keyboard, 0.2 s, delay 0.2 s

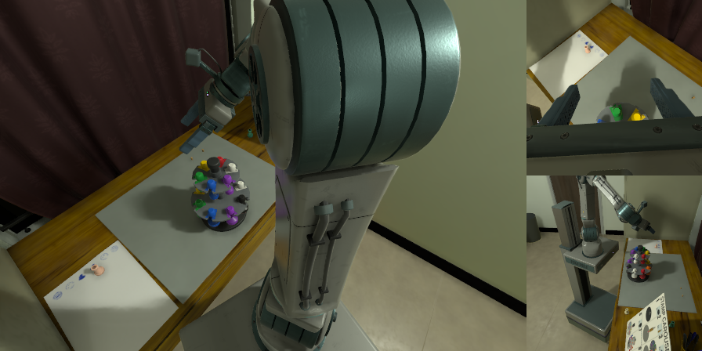R -172 350 433, -72 68 -14, -19 1 98, 90. Base. Camera 696, 0 75 66, 100 0 0

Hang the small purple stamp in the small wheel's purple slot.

> a1 r1
